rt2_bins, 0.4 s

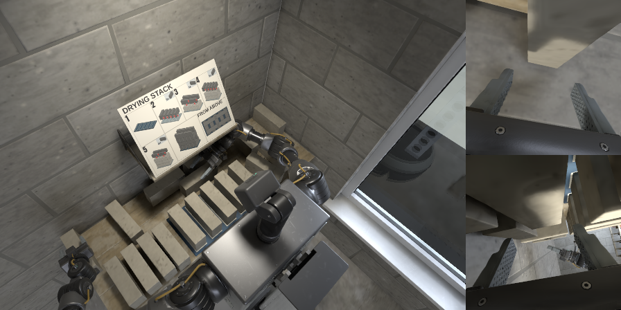R 556 -125 815, 1 84 -54, -100 2 0, 73. L 603 488 828, 84 0 -54, 0 100 0, 74. Base. Camera -63 297 2068, 38 -41 -83, -67 -74 5

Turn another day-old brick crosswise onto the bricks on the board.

0 129 129 120 128 128 128 86 127 129 118 128 128 128 84 128 128 128
